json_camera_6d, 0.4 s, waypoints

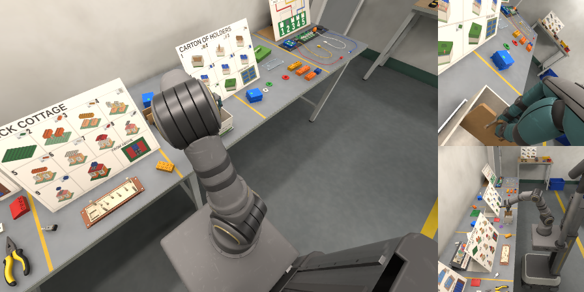R -24 -140 761, 5 52 85, 81 -52 27, 0, tips 13 32 105, 17 44 106, 3 46 105. Base. Head -40 55. Camera 1467, 0 -58 -82
{"arm": {"position": [-0.024, -0.140, 0.761], "rotation": [-0.588, -0.675, 0.446, 0.807, -0.525, 0.270], "gripper": 0.000, "thumb": [0.013, 0.032, 0.105], "index": [0.017, 0.044, 0.106], "middle": [0.003, 0.046, 0.105]}, "base": [0.000, 0.000, 0.000], "head": [-0.698, 0.958]}

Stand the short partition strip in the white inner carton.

{"arm": {"position": [-0.025, -0.134, 0.769], "rotation": [-0.597, -0.673, 0.436, 0.801, -0.528, 0.281], "gripper": 0.000, "thumb": [0.014, 0.040, 0.102], "index": [0.018, 0.037, 0.103], "middle": [0.003, 0.044, 0.104]}, "base": [0.000, 0.000, 0.000], "head": [-0.699, 0.958]}
